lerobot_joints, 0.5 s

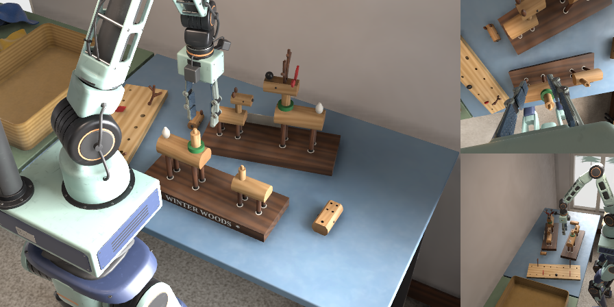R joints 28 24 31 125 -20 38 13, 405 -11 212, -3 0 -100, 5 -100 0, 52. Torso joints 424. Base. Camera -602 -708 1208, 63 38 -68, 51 -86 -2
{"j1.pos": 28.5, "j2.pos": 23.7, "j3.pos": 30.7, "j4.pos": 125.1, "j5.pos": -19.8, "j6.pos": 37.8, "j7.pos": 13.3, "grip.pos": 38, "t1.pos": 424.2, "forward.pos": 0.0, "left.pos": 0.0, "turn_left.pos": 0.0}

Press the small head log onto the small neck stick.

{"j1.pos": 16.2, "j2.pos": 38.5, "j3.pos": 28.5, "j4.pos": 105.3, "j5.pos": -25.3, "j6.pos": 43.6, "j7.pos": 19.0, "grip.pos": 38, "t1.pos": 423.5, "forward.pos": -0.1, "left.pos": 0.1, "turn_left.pos": 0.0}
